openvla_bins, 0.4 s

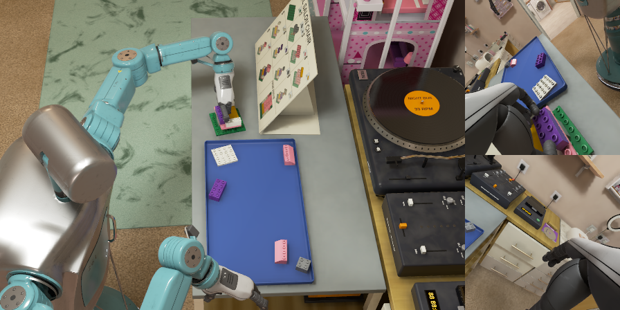R 5 317 1350, -2 63 78, 98 15 -10, 96, tips 15 -12 123, 21 106 124, 4 106 125. L -31 -132 1967, -3 62 79, -24 -77 60, 30, tips 16 -17 108, 16 -78 107, 6 -45 62. Base. Camera 1500, 2 -63 -78

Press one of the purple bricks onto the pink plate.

128 128 128 128 128 128 255 128 128 128 128 128 128 128 128 128 128 123 123 128 128 128 86 128 134 130 127 121 131 128 128 128 128 128 128
